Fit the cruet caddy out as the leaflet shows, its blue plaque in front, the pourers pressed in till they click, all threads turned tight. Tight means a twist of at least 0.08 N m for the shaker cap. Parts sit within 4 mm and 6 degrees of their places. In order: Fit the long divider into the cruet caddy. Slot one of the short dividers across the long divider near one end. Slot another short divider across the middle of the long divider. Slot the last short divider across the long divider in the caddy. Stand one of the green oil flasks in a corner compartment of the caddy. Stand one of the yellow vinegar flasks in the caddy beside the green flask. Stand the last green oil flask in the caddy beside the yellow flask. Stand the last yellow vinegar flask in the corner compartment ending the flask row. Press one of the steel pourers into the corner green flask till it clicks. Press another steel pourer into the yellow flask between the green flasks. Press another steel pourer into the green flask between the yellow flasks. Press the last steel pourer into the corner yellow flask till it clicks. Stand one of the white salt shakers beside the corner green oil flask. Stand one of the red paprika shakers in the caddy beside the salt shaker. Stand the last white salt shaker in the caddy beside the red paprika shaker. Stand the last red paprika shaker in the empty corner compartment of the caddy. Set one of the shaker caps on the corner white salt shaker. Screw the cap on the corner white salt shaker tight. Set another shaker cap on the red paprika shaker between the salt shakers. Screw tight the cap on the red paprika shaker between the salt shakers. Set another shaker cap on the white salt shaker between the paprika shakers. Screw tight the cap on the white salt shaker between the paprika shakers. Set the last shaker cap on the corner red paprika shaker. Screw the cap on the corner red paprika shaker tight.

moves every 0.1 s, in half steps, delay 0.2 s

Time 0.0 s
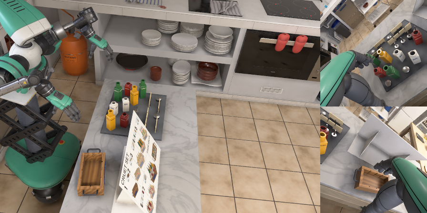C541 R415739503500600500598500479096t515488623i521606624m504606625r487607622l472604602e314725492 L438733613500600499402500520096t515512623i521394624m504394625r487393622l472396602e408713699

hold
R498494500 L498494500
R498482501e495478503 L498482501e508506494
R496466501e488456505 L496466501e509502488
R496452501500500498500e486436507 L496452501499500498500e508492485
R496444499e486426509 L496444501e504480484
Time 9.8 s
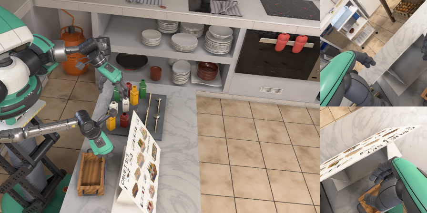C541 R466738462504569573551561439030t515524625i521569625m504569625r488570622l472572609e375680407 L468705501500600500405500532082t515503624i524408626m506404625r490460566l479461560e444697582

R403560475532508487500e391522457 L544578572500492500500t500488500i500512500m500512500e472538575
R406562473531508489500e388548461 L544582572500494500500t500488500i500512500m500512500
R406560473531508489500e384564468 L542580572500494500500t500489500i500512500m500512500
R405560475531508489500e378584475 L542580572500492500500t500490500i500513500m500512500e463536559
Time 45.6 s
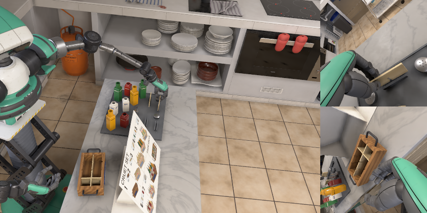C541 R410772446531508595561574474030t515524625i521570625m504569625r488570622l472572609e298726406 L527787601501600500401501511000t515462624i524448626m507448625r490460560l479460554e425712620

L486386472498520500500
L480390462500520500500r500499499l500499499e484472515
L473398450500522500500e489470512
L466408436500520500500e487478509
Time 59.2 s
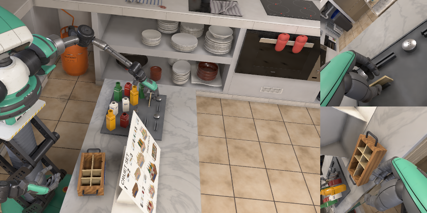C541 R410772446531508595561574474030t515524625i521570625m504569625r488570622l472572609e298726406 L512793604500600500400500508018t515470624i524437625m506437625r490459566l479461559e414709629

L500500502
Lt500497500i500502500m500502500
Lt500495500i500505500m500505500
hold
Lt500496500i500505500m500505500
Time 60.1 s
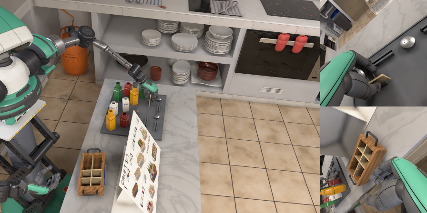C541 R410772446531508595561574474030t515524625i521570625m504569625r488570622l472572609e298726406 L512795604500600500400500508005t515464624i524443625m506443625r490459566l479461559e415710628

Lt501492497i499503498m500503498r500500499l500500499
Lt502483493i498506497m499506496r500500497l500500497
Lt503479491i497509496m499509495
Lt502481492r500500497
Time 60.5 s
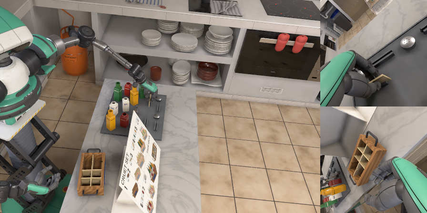C541 R410772446531508595561574474030t515524625i521570625m504569625r488570622l472572609e298726406 L512795604500600500400500508001t515462625i524447626m506446626r490459566l479461559e415710628

Li498511496m500510495r500500497l501499498
Ll501499498
Li498510496r500500497l501499498
Ll500500498
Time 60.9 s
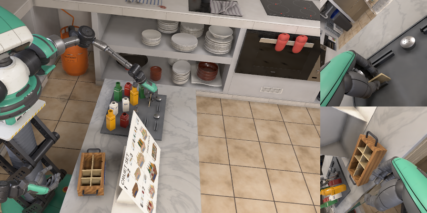C541 R410772446531508595561574474030t515524625i521570625m504569625r488570622l472572609e298726406 L512795604500600500400500508000t515460624i523446625m506446625r490459562l479460556e415710628

L500482500r500499497l500500498
L500450498500504500500
L495418488500512500500r500499498l500499498
L483402469498522500500
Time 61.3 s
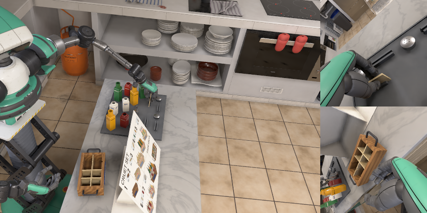C541 R410772446531508595561574474030t515524625i521570625m504569625r488570622l472572609e298726406 L512795604500600500400500508000t515460624i523447625m507446625r490459559l479460553e415710629

L469408447498526500500r500499498
L458426426500530500500
L450450410500530500500
L444470400498530500500
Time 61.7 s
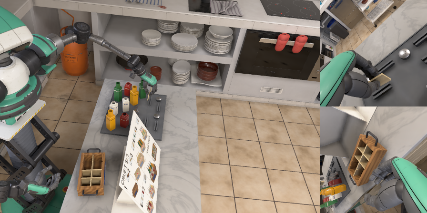C541 R410772446531508595561574474030t515524625i521570625m504569625r488570622l472572609e298726406 L509777598501600500402501520000t515460624i523447625m507446625r490458557l478459551e409706633

L443484396498530500500
L441490393498530500500
L441494393498530500500
L441494395498530500500
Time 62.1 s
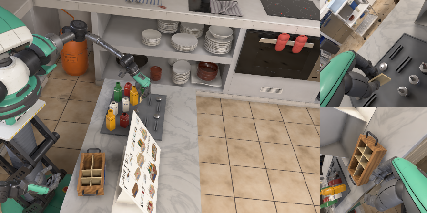C541 R410772446531508595561574474030t515524625i521570625m504569625r488570622l472572609e298726406 L499770580502600499408502540000t515460624i523447625m507446625r490458556l478459551e406705635

L443492396498530500500
L441494395498530500500
L441494395498530500500e533498483
L442494398498530500500
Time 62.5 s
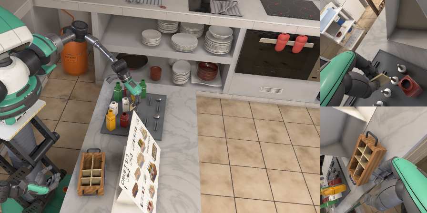C541 R410772446531508595561574474030t515524625i521570625m504569625r488570622l472572609e298726406 L487769559503600498418503558000t515460624i523447625m507446625r490458556l478459551e408706633

L445490396498530500500
L440494397498530500500
L441494395498530500500
L442494398498530500500
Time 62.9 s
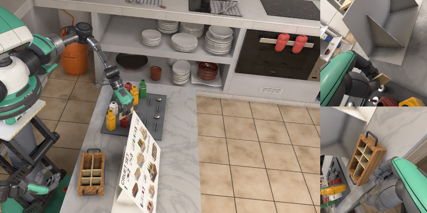C541 R410772446531508595561574474030t515524625i521570625m504569625r488570622l472572609e298725406 L475767538503600497432504573000t515460624i523447625m507446625r490458556l478459551e415706629

L443494396498530500500e556502448
L443492396498530500500e555502443
L443494396498530500500e557498435
L442494398498530500500
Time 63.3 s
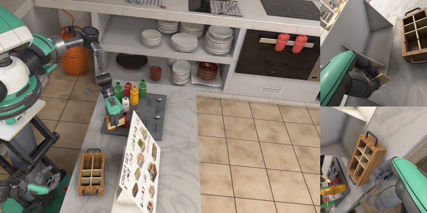C541 R410772446531508595561574474030t515524625i521570625m504569625r488570622l472572609e298725406 L463766517503600496449505586000t515460624i523447625m507446625r490458556l478459551e425707620

L442500398498530500500
L442502398496528499500
L445522403496528501500
L449544412498530501500
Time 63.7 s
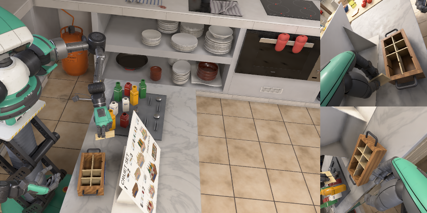C541 R410772446531508595561574474030t515524625i521570625m504569625r488570622l472572609e298726406 L452765496502600495468506595000t515460624i523447625m507446625r490458556l478459551e436707606

L463562433498526500500e520528433
L480568464498518500500
L494552490
L500528502498504500500
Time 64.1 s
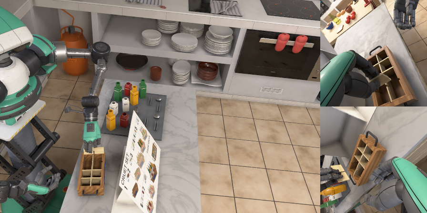C541 R410772446531508595561574474030t515524625i521570625m504569625r488570622l472572609e298726406 L442773479500600493487507599000t515460624i523447625m507446625r490458556l478459551e443712589

hold
hold
hold
L500500500500498502500
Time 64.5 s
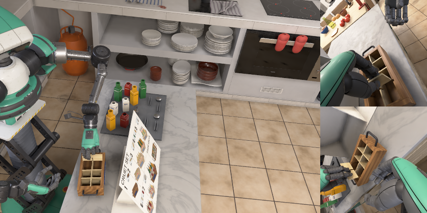C541 R410772446531508595561574474030t515524625i521570625m504569625r488570622l472572609e298725406 L441780477501600492491508599000t515460624i523447625m507446625r490458556l478459551e443715587

L500504500498496508500
L502506499497496512500i499509496m498510494r500499500
L502508499498496510500
L502506500
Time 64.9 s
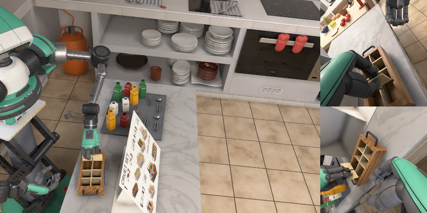C541 R410772445531508595561574474030t515524625i521570625m504569625r488570622l472572609e298725406 L441780477499600492490508599000t515460624i523447625m507446625r490458556l478459551e443715588

L500508500500500502500i498508497m499510495
L500506500
L500504500
L504502501500500498500
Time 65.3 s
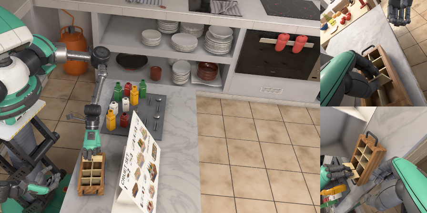C541 R410772446531508595561574474030t515524625i521570625m504569625r488570622l472572609e298726406 L441782477494599491488508599000t515460624i525447625m506447625r490457556l478459551e442717588

L501506502501500494500
L496508501501500488500
L494510499501500488500
L496510499
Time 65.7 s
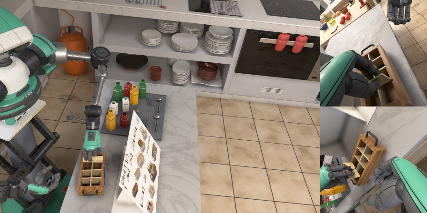C541 R410772446531508595561574474030t515524625i521570625m504569625r488570622l472572609e298726406 L441783477496600491488508599000t515460624i525447625m505446625r490457556l478459551e442717587

L498508500
hold
hold
hold
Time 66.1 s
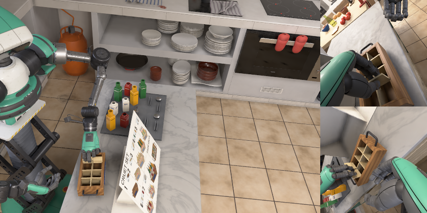C541 R410772446531508595561574474030t515524625i521570625m504569625r488570622l472572609e298726406 L441785477501600492489508599000t515460624i525447625m505446625r490457556l478459551e442718587

hold
hold
L498498501
hold
hold
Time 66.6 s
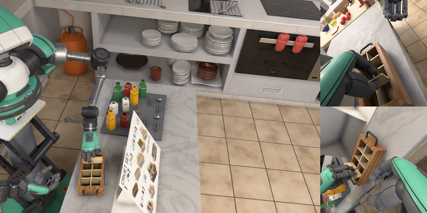C541 R410772446531508595561574474030t515524625i521569625m504569625r488570622l472572609e298726406 L441785477501600492489508599000t515460624i525447625m505446625r490457556l478459551e442718587

hold
L500508500t502482493i497509496m500509495
L500518500
L500528500500502500500
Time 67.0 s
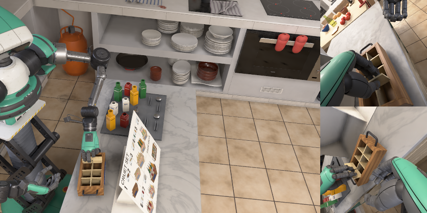C541 R410772446531508595561574474030t515524625i521570625m504569625r488570622l472572609e298726406 L440785477501600492489508599000t515460624i525447625m505446625r490457556l478459551e442718587

L500532500e499510494
L500536500e499510496
L500534500
L498522500
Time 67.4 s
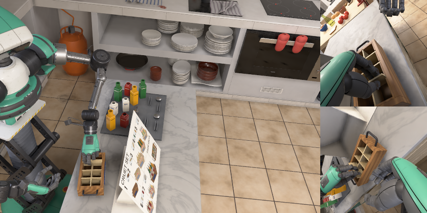C541 R410772446531508595561574474030t515524625i521570625m504569625r488570622l472572609e298726406 L440790477501600492490508599000t515460624i524447625m506446625r490457556l478459551e442720586

hold
hold
hold
Lt501491497i499505498m500505498
L500498500t500501500i500501500m500501500
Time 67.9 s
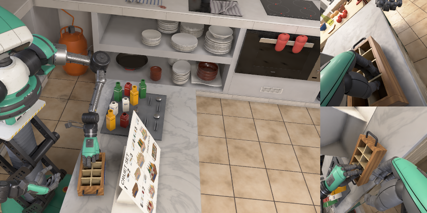C541 R410772446531508595561574474030t515524625i521570625m504569625r488570622l472572609e298725406 L440794477501600492490508599000t515460624i524447625m506447625r490457556l478459551e442722585

L500496500i500499500m500499500
Lt500501500i500498500m500498500
Lt500501500i500497500m500497500
Lt500502500i500497500m500497500
Lt500503500i500497500m500497500
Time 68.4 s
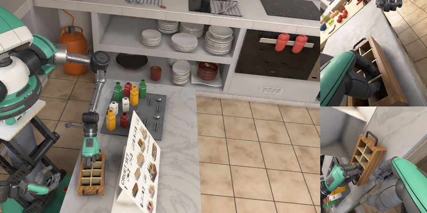C541 R410772446531508595561574474030t515524625i521570625m504569625r488570622l472572609e298725406 L440794477501600492490508599002t515463624i525445625m507445625r490457556l478459551e442722585

Li500496500m500497500r500500503l501502502
Lt500502500i499497500m500497500r500502506l501502505
L501478502r500501504l500502505
L502444507500502500500t500501500r500503504
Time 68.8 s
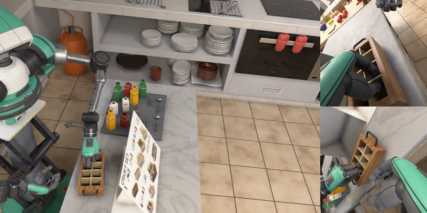C541 R410772446531508595561574474030t515524625i521570625m504569625r488570622l472572609e298725406 L440794477501600492490508599009t515465624i525442625m507441625r490457557l478459552e442722585

L505416524500506500500r500502504l500500502
L507412549500510500500l501500502
L512426577502512500500t500506500i500494500m500494500
L516442596504512501500t500512500i500488500m500489500r500499501l500500502
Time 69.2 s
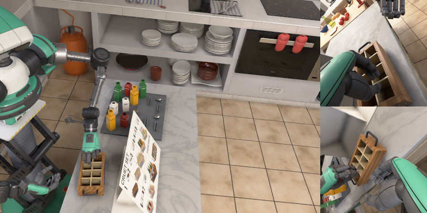C541 R410772445531508595561574474030t515524625i521570625m504569625r488570622l472572609e298725406 L441785479501600491491509599012t515467624i524440625m507439625r490460563l478461557e442717589

L517458607503514503500t500516500i500484500m500484500r500499501e455468592
L517470611501514502500t500515500i500486500m500486500e445476592
L517476611502514500500i500491500
L518480613504512501500
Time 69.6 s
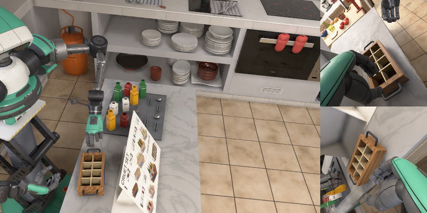C541 R410772446531508595561574474030t515524625i521570625m504569625r488570622l472572609e298725406 L444772496500600493499507600033t515477624i524429625m507429625r490460565l478461559e436709606

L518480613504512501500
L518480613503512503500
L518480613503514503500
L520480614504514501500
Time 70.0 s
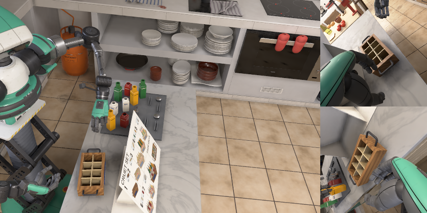C541 R410772445531508595561574474030t515524625i521570625m504569625r488570622l472572609e298725406 L447768518500600494508506600051t515487624i524420625m507420625r490459566l478461559e423706622

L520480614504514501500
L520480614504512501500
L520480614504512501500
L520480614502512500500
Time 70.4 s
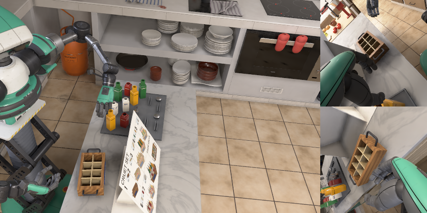C541 R410772446531508595561574474030t515524625i521570625m504569625r488570622l472572609e298725406 L451763541500600495517505598052t515487624i524420625m507420625r490459566l478461559e409705633

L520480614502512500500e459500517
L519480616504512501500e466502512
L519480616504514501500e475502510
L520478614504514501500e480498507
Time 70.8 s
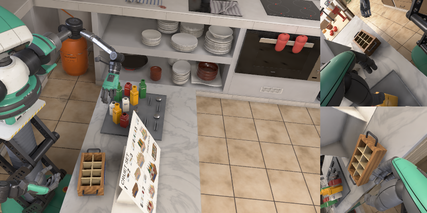C541 R410772446531508595561574474030t515524625i521570625m504569625r488570622l472572609e298725406 L455759563500600496524504597052t515487624i524420625m507420625r490459566l478461559e399703638

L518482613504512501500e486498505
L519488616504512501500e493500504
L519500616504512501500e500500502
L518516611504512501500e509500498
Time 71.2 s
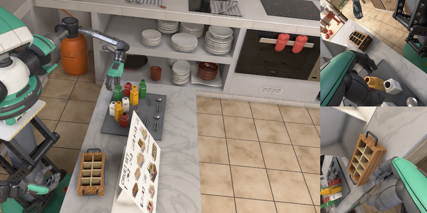C541 R410772446531508595561574474030t515524625i521570625m504569625r488570622l472572609e297726406 L459755586500600498533502594052t515487624i524420625m507420625r490459566l478461559e394703639

L515540590504512501500e514502495
L510564560504510501500e515504495
L505562530
L502536511
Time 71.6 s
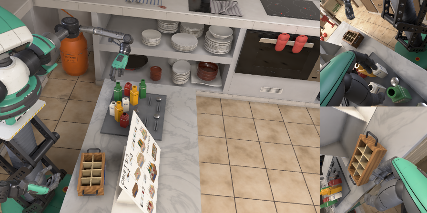C541 R410772446531508595561574474030t515524625i521570625m504569625r488570622l472572609e298726406 L462758607500600499540501591052t515487624i524420625m507420625r490459566l478461559e395703639

hold
L498500500500502498500
hold
L500498500500500500500
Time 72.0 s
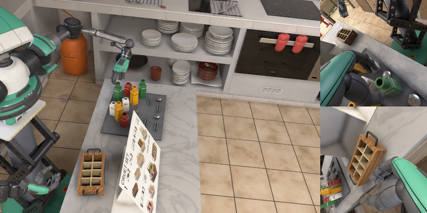C541 R410772446531508595561574474030t515524625i521570625m504569625r488570622l472572609e298726406 L463766610499600500543500590052t515487624i524420625m507420625r490459566l478461559e397704638

hold
hold
L503516497500504500500
L506534493500506500500
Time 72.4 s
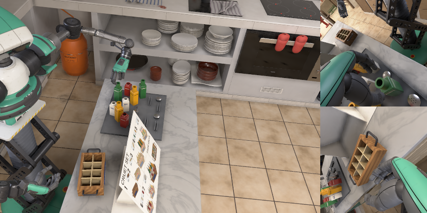C541 R410772446531508595561574474030t515524625i521570625m504569625r488570622l472572609e298726406 L463766610500600500543500590052t515487624i524420625m507420625r490459566l478461559e396704639

L505554495
L502562499
L500558500
L500544500
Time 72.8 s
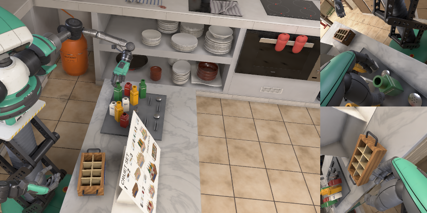C541 R410772446531508595561574474030t515524625i521570625m504569625r488570622l472572609e298726406 L464772610500600500545500589052t515487624i524420625m507420625r490459566l478461559e399705638

L500524500
hold
L500500500
Lt500496500i500503500m500503500
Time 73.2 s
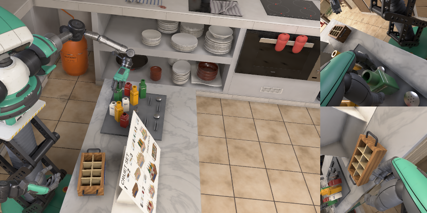C541 R410772446531508595561574474030t515524625i521570625m504569625r488570622l472572609e298726406 L464781610499600500546500589052t515487624i524420625m507420625r490459566l478461559e402706637

Lt500494500i500505500m500505500
Lt500494500i500505500
Lt500496500i500505500m500505500
Lt500496500i500505500m500505500
Li500505500m500505500
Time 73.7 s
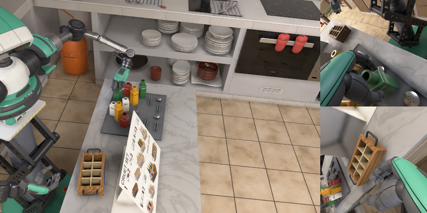C541 R410772446531508595561574474030t515524625i521570625m504569625r488570622l472572609e298726406 L464781610500600500545500589042t515482624i524424625m507424625r490459566l478461559e401706637

Lt500496500i500505500m500505500
Lt500499500i500501500m499500500
Lt501490498i499504499m500504499r500500499l501500499
Lt502480495i499508498m500508497r500500497l501500497
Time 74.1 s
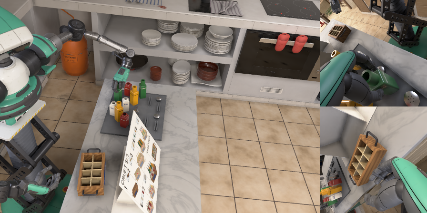C541 R410772446531508595561574474030t515524625i521570625m504569625r488570622l472572609e298726406 L464781610500600500545500589035t515480624i524429625m507429625r490459566l478461559e401706637

Lt502474493i499512497m500512496
Lt502476493r500500497l501500497
Lt502475493i499514497m499513496r500500497l501499498
Ll500499498
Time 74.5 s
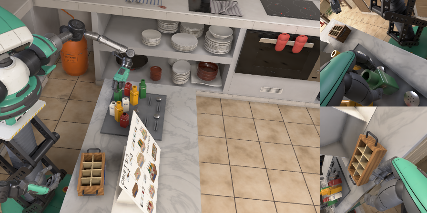C541 R410772446531508595561574474030t515524625i521570625m504569625r488570622l472572609e298726406 L464781610500600500545500589033t515477624i524429625m507429625r490460563l479461557e401706637

Lr499500497l500500498
Ll500500498
L500478500500496500500r500499497l500499498
L500440498500488500500
